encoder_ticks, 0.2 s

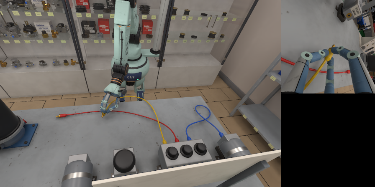R joints 18 31 137 8 -51 64, 472 -198 909, 74 -38 -56, -16 -90 40, 15, tips 0 -7 144, 15 9 147, -14 17 148. Torso joints 278. Base. Camera 953 -137 1480, -71 17 -68, 17 98 7
2253,2404,3605,2140,1467,2770,15,0,-7,144,15,9,147,-14,17,148,278,0,0,2048

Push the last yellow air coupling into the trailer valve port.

2215,2410,3532,2123,1532,2758,0,0,6,137,15,9,147,0,-3,137,278,0,0,2048
